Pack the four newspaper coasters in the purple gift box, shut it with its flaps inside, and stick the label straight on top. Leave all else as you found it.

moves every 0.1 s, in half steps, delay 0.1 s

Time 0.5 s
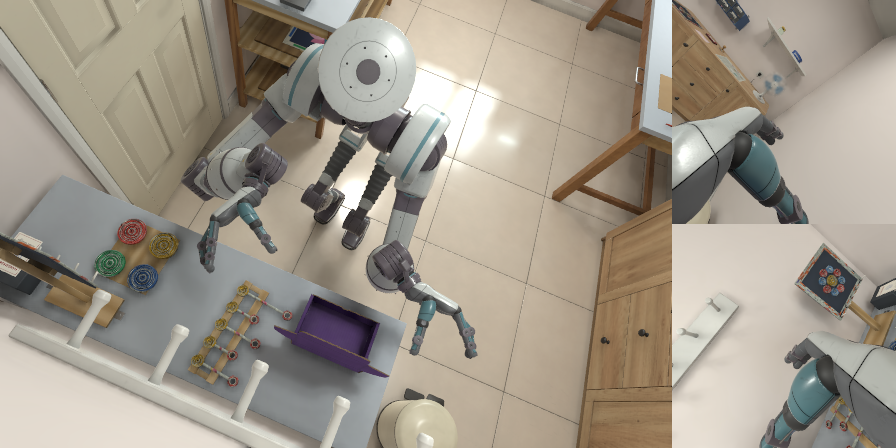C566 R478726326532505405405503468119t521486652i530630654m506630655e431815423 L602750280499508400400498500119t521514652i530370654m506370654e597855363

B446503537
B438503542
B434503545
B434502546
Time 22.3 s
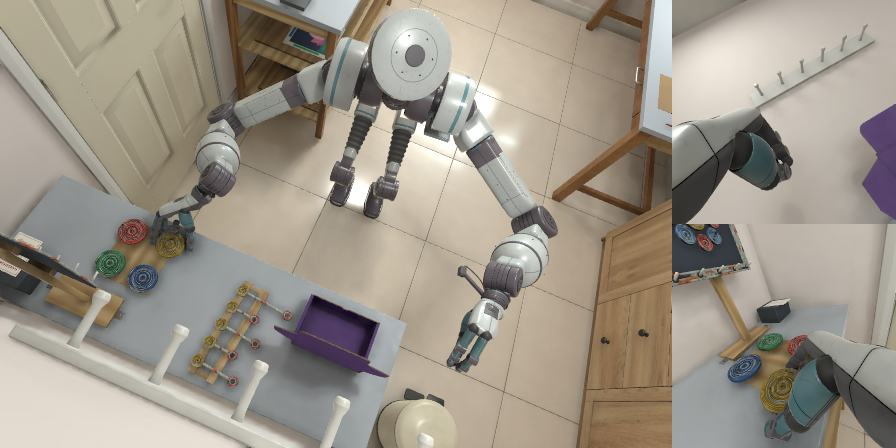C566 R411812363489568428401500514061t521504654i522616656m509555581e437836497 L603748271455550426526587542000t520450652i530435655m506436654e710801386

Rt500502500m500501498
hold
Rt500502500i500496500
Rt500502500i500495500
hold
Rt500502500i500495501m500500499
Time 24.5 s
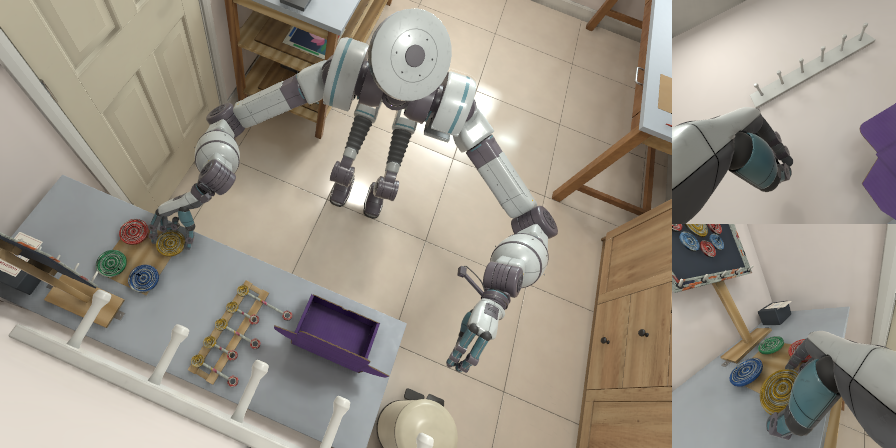C566 R413804363490568428401500514053t521509653i522610654m509555578e436833493 L603748271455550426526587542000t520450652i530435655m506436654e710801386

R579434483504500499500e502478430
R600450468504498499500e515488411
R607460461506498501500e522490401
R609466457506498498500e530490397
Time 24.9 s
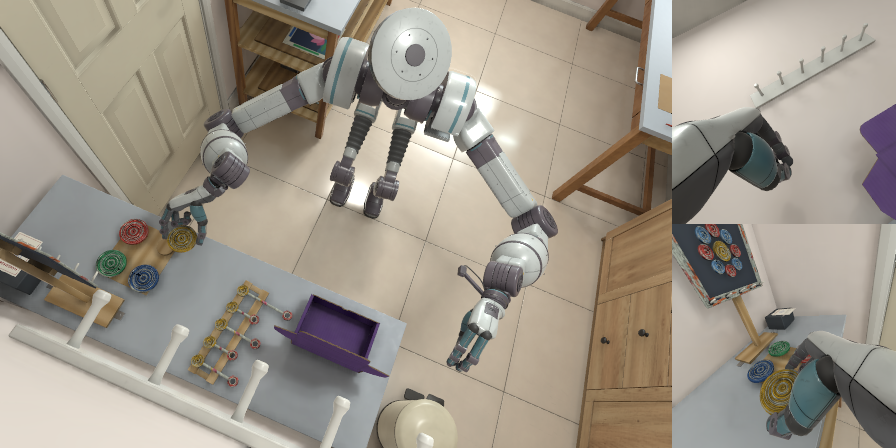C566 R429794360490570429401500514053t521509653i522610654m509555578e438830478 L603748271455550426526587543000t520450652i530435655m506436654e710801386

R608474452506500498500e535488394
R600480454506500498500e536488403
R585488457507498500500e518470428
R573490461e477422465
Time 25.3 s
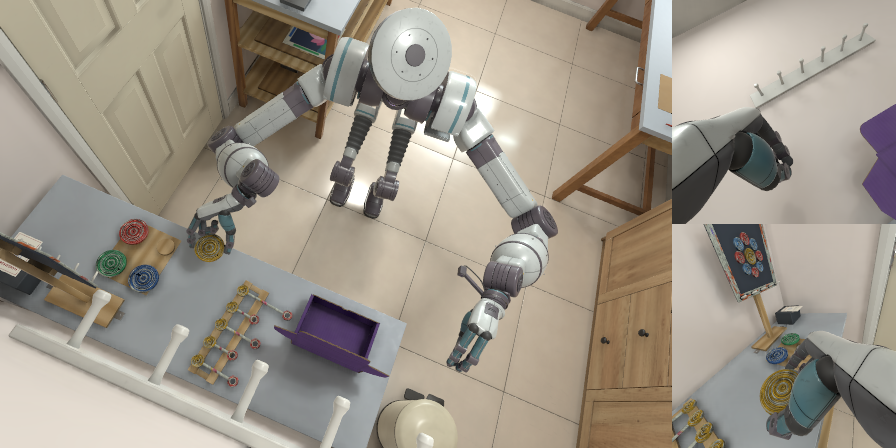C566 R450789351490572432401500514053t521509653i522610654m509555578e445827459 L603748271455550426526587543000t520450652i530435655m506436654e710801386

R567494462504498499500e452380485
R569496463506498498500e457368481
R576498458e478374466
R584498452506498498500e495382452
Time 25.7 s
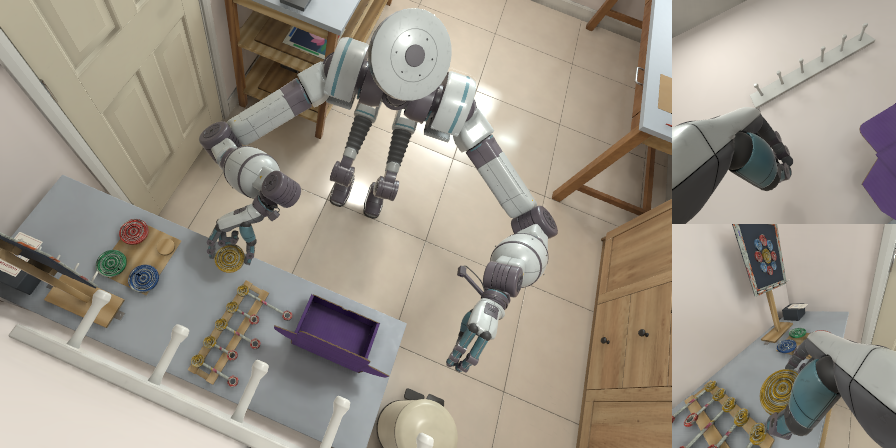C566 R464788344490575434401499513053t521509653i522610654m509555578e438803453 L603747271455550426526587542000t520450652i530435655m506436654e710801386

R590498448508498497500e513388439
R598496445508498497500e529394427
R601496442508498497500e543404423
R606498442508498497500e554418420
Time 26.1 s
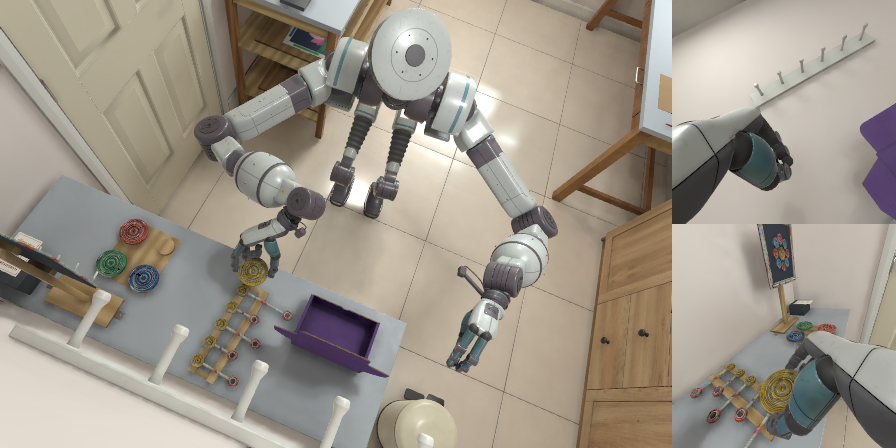C566 R486788332491578438401499513053t521509653i522610654m509555578e443782439 L603748271455550426526587543000t520450652i530435655m506436654e709801387

R605496440508498497500e564428417
R605496440508498497500e571440420
R605496440508496497500e579444421
R606494442506496498500e584430428
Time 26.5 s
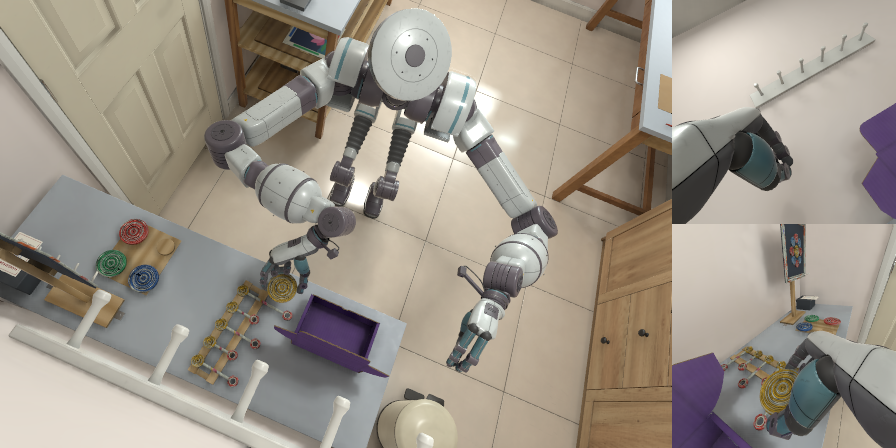C566 R507787320493581442401500512053t521509653i522610654m509555578e458768423 L603748271455550426526587543000t520450652i530435655m506436654e709801386

R606498442506498498500e587424436 Lt501498500
R604498443506498498500e593430438
R600502444506498498500e594452443
R592512447507498500500e593486444
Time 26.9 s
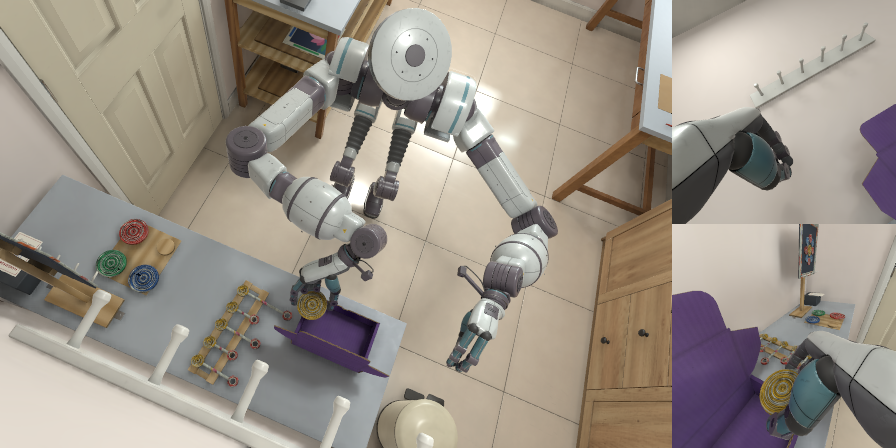C566 R526787310494584445401500511053t521509653i522610654m509555578e476755411 L603747271455550426526587542000t520450653i530435655m506436654e710801386

R586518448506498498500e589502449
R564520462 Li500503499
R535510480502500499500
R511504495
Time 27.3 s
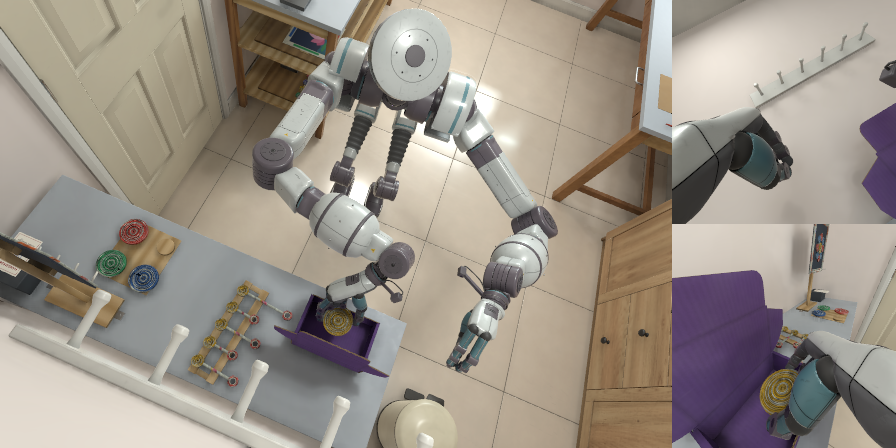C566 R541790301495586449401500510053t521509653i522610654m509555578e490756403 L603748270455550426526587543000t520450653i530435655m506436654e710801386

hold
hold
hold
hold
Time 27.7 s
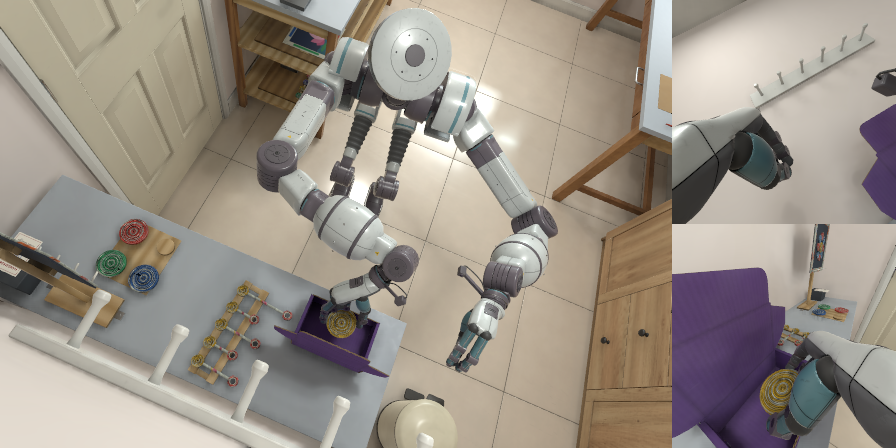C566 R542791301495586449401500511053t521509653i522610654m509555578e491756403 L603748271455550426526587543000t520450653i530435655m506436654e710801386

R493532487
R487564475e503534493
R484586467e506544491
R487578468e505536494
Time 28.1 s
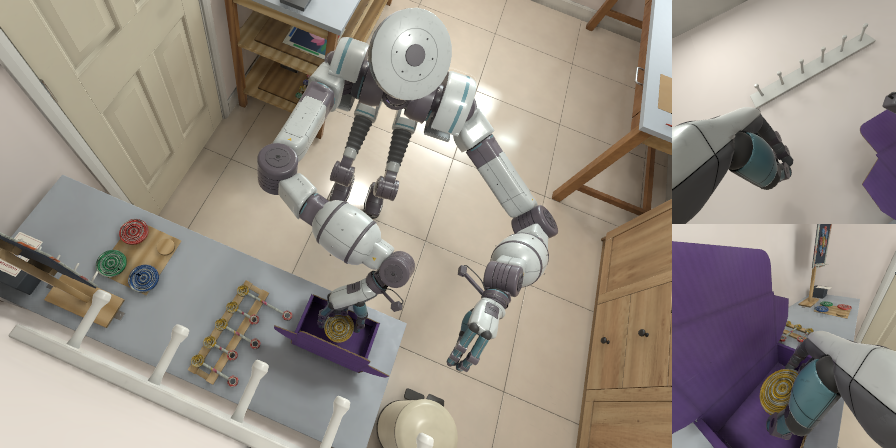C566 R540801297495586449401500511053t521509653i522610654m509555578e491762402 L603748271455550426526587543000t520450653i530435655m506436654e710801386

R490560480
R493542490
R497530495
R498528497t500505500i500494500
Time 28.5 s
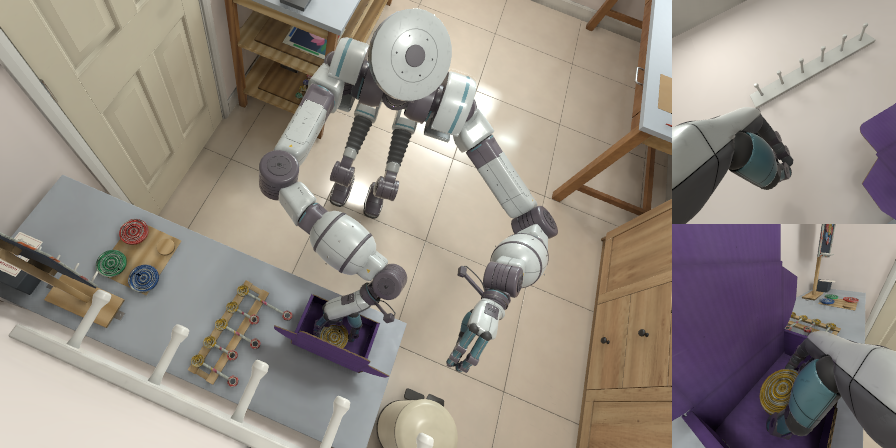C566 R539811294495586449401500511053t521509653i522610654m509555578e492767401 L603747271455550426526587542000t520450653i530435655m506436654e710801386

R500518497t500502500i500498500
Rt499500500i500501500
Rt499499500
Ri500501500
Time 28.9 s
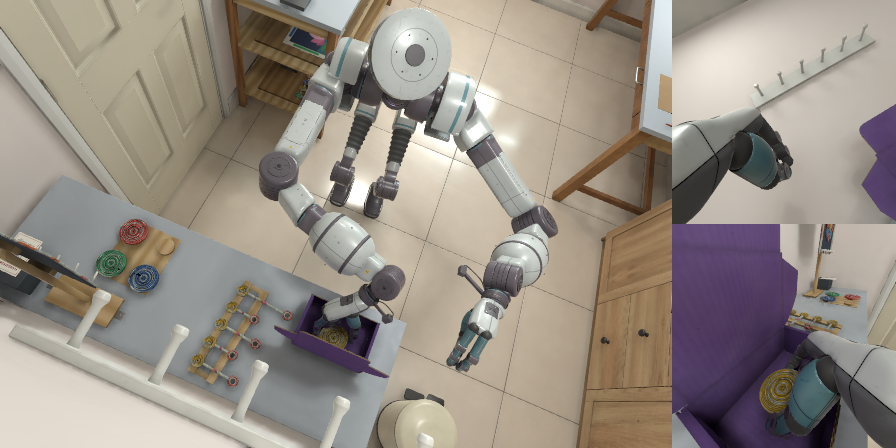C566 R539812294495586449401501510054t523509653i522611654m509555578e492768401 L603747271455550426526587542000t520450653i530435655m506436654e710801386

R499508498t499498500i500501500
Rt499496500i500503500
Rt498490500i500507500m500499504
Rt497486500i499510500m500499507
Rt497486499i499509500m500501509
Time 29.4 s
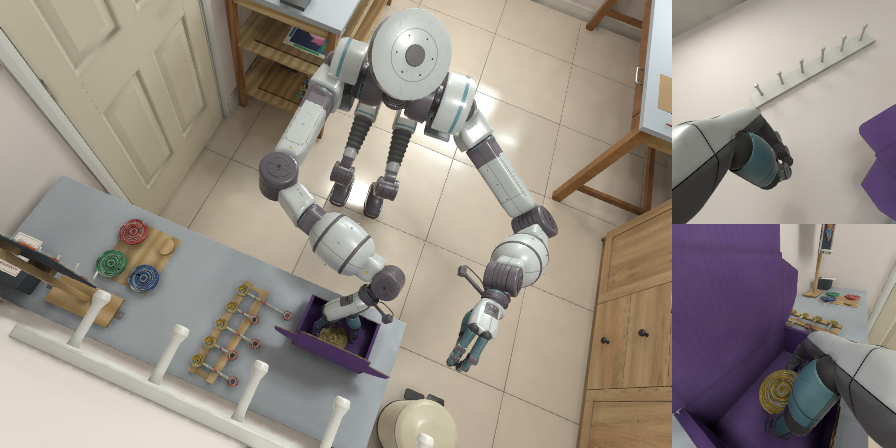C566 R538812294495586449401500510061t523504654i522616655m509555581e492768401 L603747271454550426526587542000t520450653i530435655m506436654e710801386

Rt496490499i499505500m500500508
Rt498497499i499500500m500500508
Rt499502500i500497500
Rt499508501i500493501m500499500
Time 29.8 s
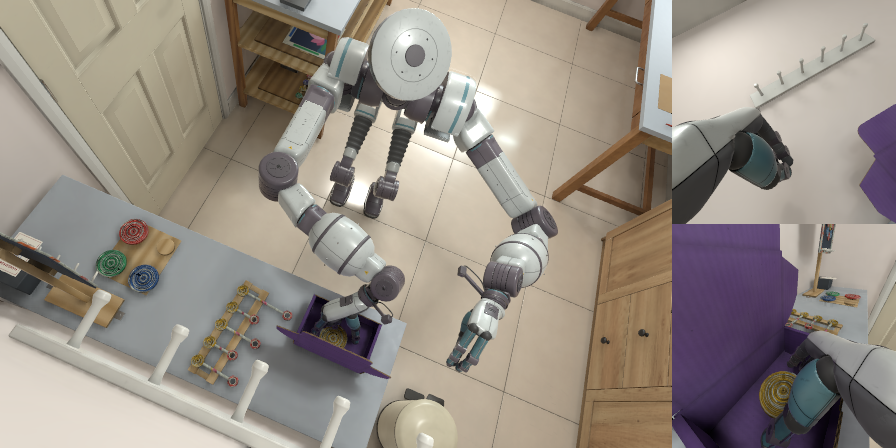C566 R538813293495586449401501511076t522493653i521624654m509554592e492768401 L603747271455550426526587542000t520450653i530435655m506436654e710801386

Rt499510502i500491502m500499496
Rt499510501i500491502
Rm500500496
Rm500500496
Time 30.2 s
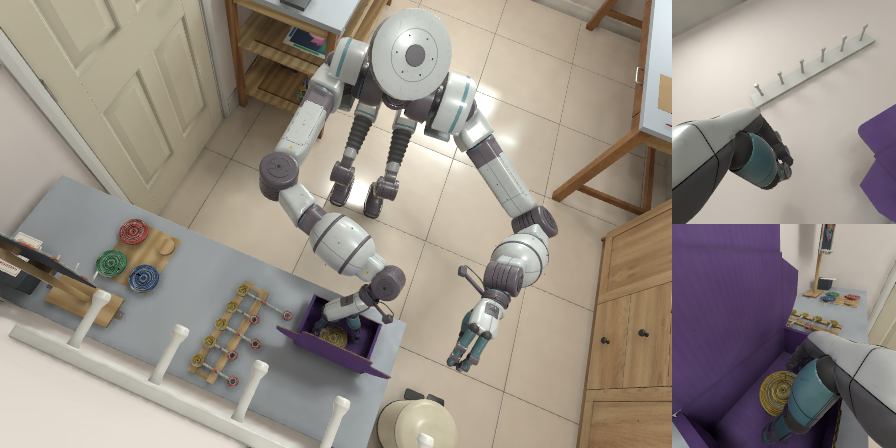C566 R539812294495586449401500510065t523500654i522618656m509554589e492768401 L603747271454550426526587542000t520450653i530435655m506436654e710801386

Rm500500496
Rt498504500i500495500m500500496
R500492500m500500496
R502466503e500476503
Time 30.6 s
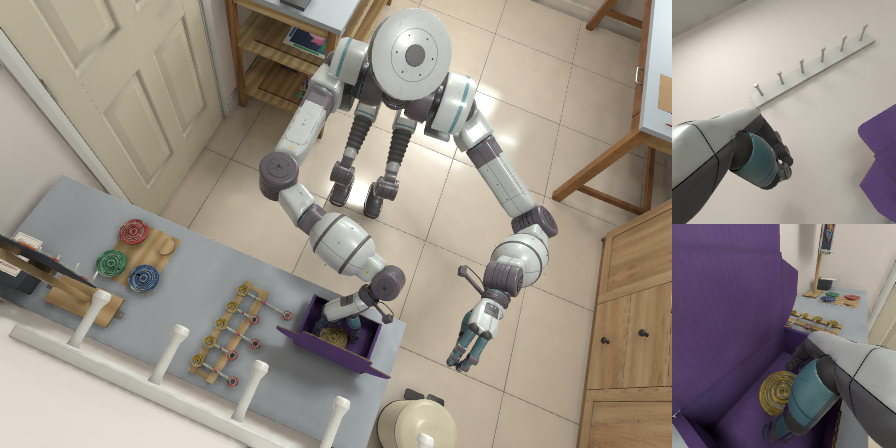C566 R539812294495586449401500510062t523502654i522615656m509554583e492768401 L603747271454550426526587542000t520450653i530435655m506436654e710801386

R504434512i500499500e498460504
R509408526t500497500i500503500m500500504e493450507
R497408541t500493500i500506499m500500508e477452516
R471416553498502501500t500492499i500507499m500501511e455454530
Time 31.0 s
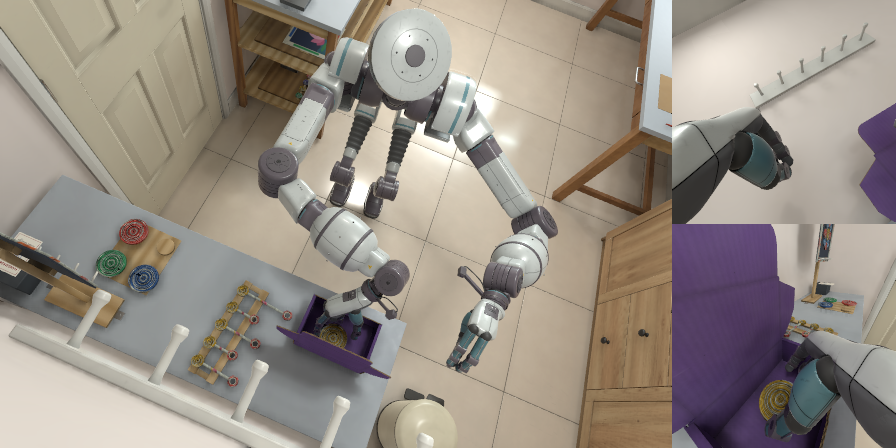C566 R540799297495586449401500510061t521503654i522614656m509554584e490759403 L603748271454550426526587542000t520450653i530435655m506436654e710802386

R439438559496504501500e428468544
R414464559494504502500e412486553
R399490558496504501500e406504557
R393498554496504501500e406502565
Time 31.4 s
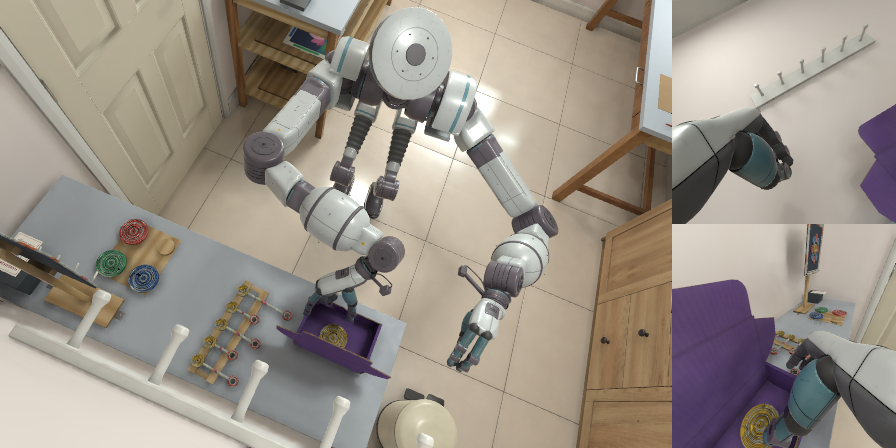C566 R527788308493584446401500512071t521496653i522620655m509555593e474755412 L603747271454550426526587542000t520450653i530435655m506436654e710801387

R393500554496504501500e408502571
R395500556496504501500e415508570
R395502556497504502500e419512573
R396504554497504502500e423510577 Li500502499
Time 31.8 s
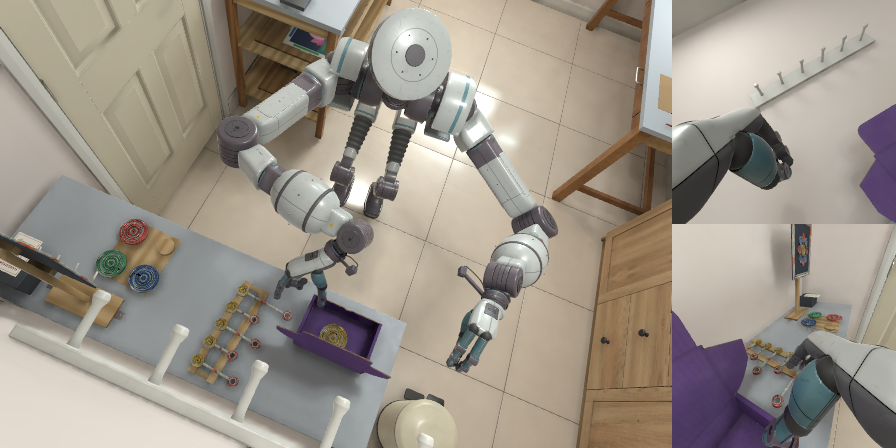C566 R505787319491582443401500515071t521496653i522620655m509555593e456757426 L603747271454550426526587542000t520450653i530435655m506436654e710801387

R396504554496504501500e428504581
R396502554496504501500e432508583
R395502556496504501500e436514585
R396502554496504501500e437512591
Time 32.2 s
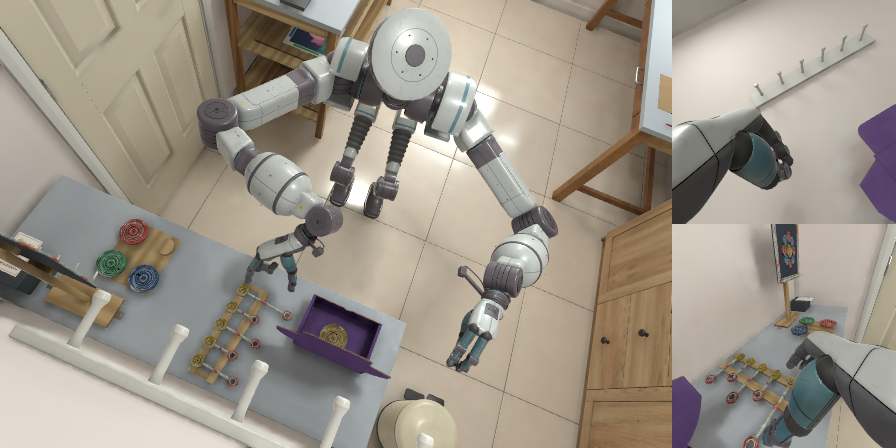C566 R484788330489579440401499517071t521496653i522620655m509555593e441759443 L603747271454550426526587542000t520449653i530435654m506436654e710801387

R396504554496504501500e443512592
R396502554496504501500e449510593
R396500554496504501500e453514595
R396502554494504502500e458510596
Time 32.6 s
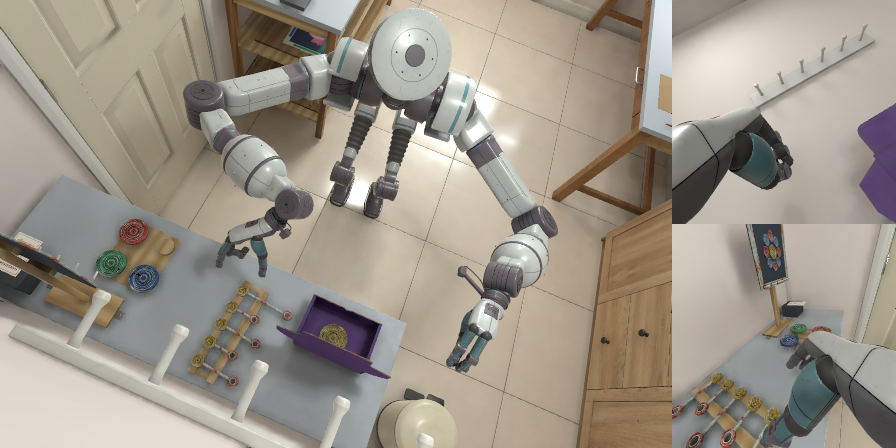C566 R463788340487577438402500520071t521496653i522620655m509555593e430761462 L603748271454550426526587542000t520449653i530435654m506436654e710801387

R396504554e463516596
R395502553496502501500e466516598
R396502554496504501500e471518597
R396502554494504502500e477510595 Li499503499
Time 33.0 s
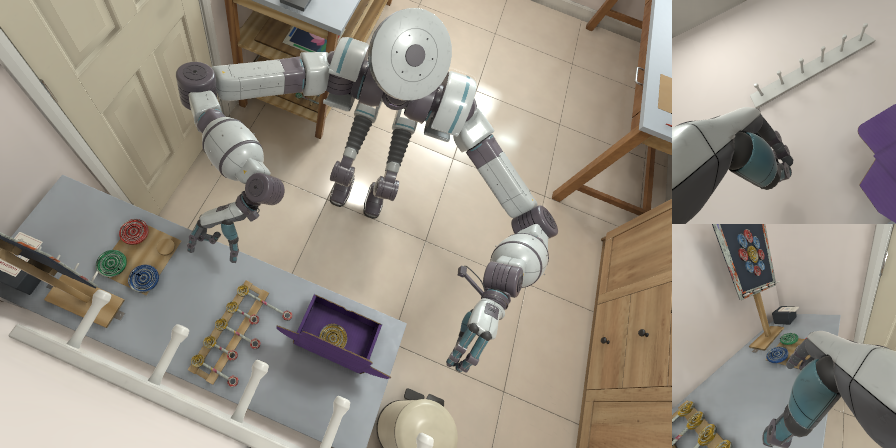C566 R442789351486575436402500521071t521496653i522620655m509555593e423764481 L603748271454550426526587543000t520449653i530435654m506436654e710801386

R396504554494504502500
R397506556494504502500
R399510555494504502500
R403512554494504502500e493514583
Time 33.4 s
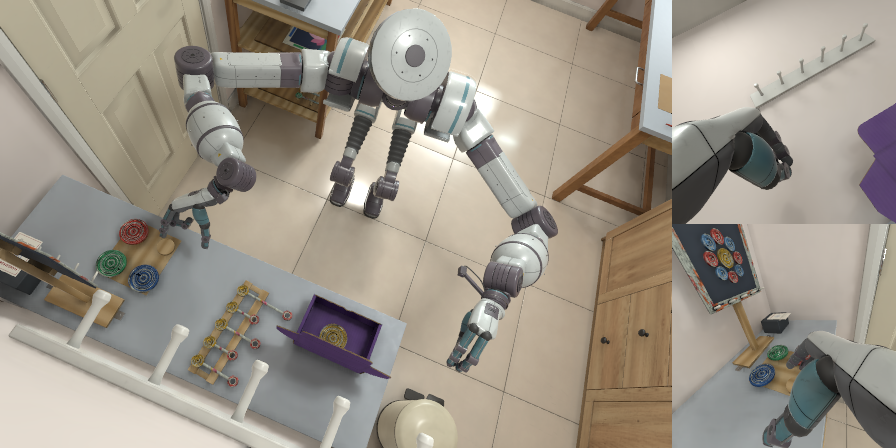C566 R421789361483573433403500524071t521496653i522620655m509555593e419768500 L603748271454550426526587542000t520449653i530435654m506436654e710801386

R410516552e497508578
R416518550496502501500
R422526549496502501500
R423530550496504501500
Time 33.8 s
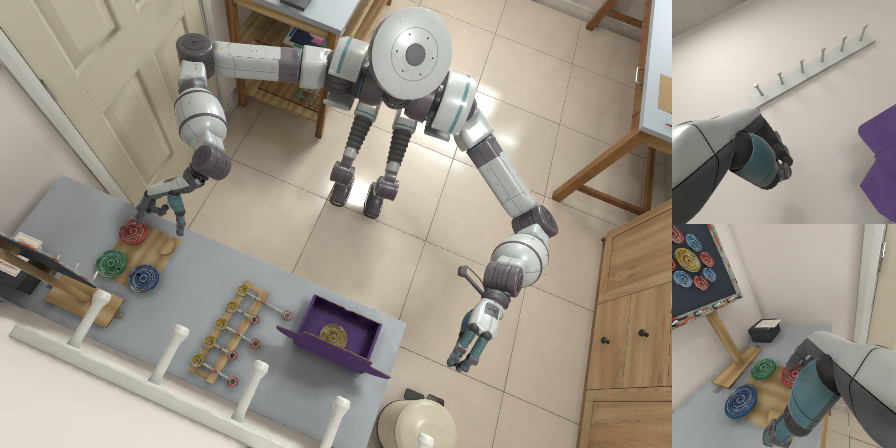C566 R402793371482570431403500525071t521496653i522620655m509555593e419770515 L603747271454550426526587542000t520450653i530435654m506436654e710801387

R424530549
R424530549497502502500
R440524540
R464516526497502500500 Li500502499
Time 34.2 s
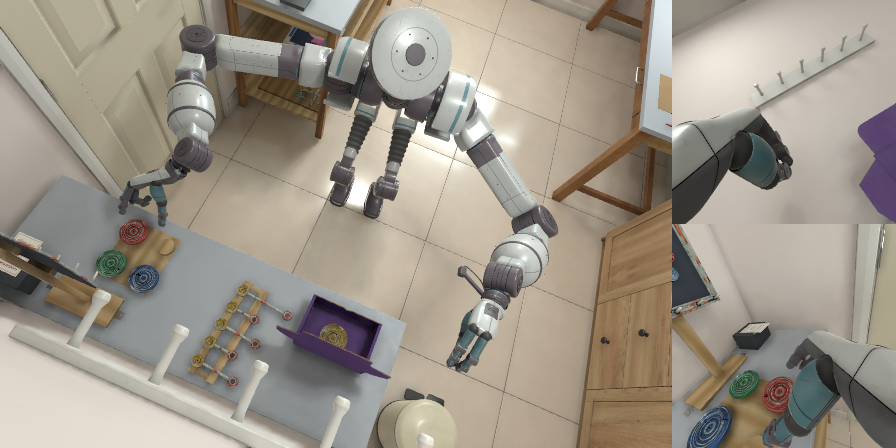C566 R387799381480569430404500527071t521496653i522620655m509555593e420772526 L603748271454550426526587542000t520450653i530435654m506436654e710801387

R487506509
hold
hold
Li500502500
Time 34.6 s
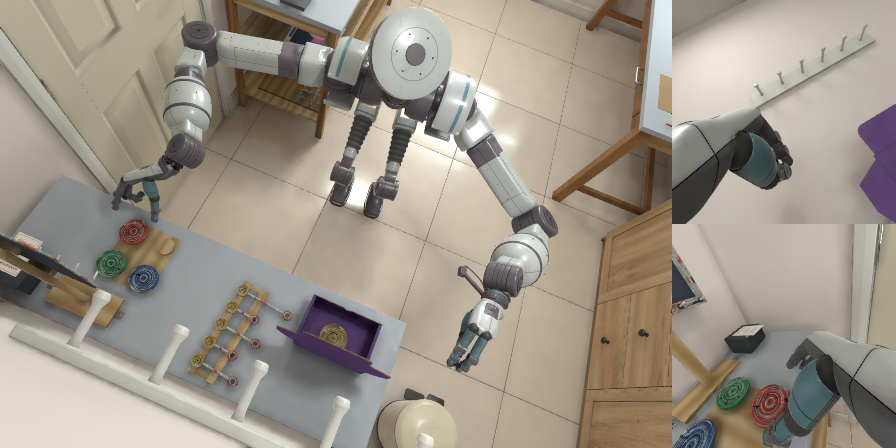C566 R384800383480568430404500528071t521496653i522620655m509555593e420773528 L603748271455550426526587543000t520449653i530435654m506436654e710801387

hold
R499502496
R498520480
R496538463
R495552455
